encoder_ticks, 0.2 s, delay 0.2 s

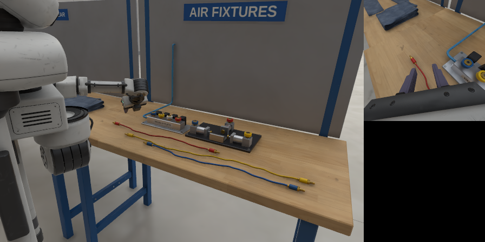R joints -96 105 89 112 -56 -93 75, 616 454 107, 9 75 -66, 100 -5 8, 40. Torso joints 558. Camera 156 -655 490, 54 77 -35, 83 -56 2
957,3243,3058,3318,1411,984,2903,40,558

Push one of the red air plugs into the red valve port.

999,3236,3098,3144,1355,934,2892,40,558
